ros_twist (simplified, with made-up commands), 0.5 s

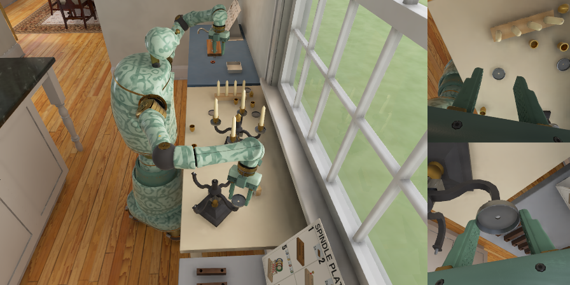R 425 -586 179, -18 -28 -94, 88 -48 -3, 54. L 411 342 335, 0 0 -100, 88 -48 0, 42. Base. Camera 296 -1188 1023, 4 74 -68, 100 -5 0

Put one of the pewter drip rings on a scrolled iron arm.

right_twist: {linear: {x: 0.000, y: 0.003, z: -0.022}, angular: {x: 0.00, y: 0.00, z: 0.00}}
right_gripper: {position: 0.044}
left_twist: {linear: {x: 0.000, y: 0.000, z: 0.000}, angular: {x: 0.00, y: 0.00, z: 0.00}}
left_gripper: {position: 0.042}
cmd_vel: {linear: {x: 0.000, y: 0.000}, angular: {z: 0.000}}
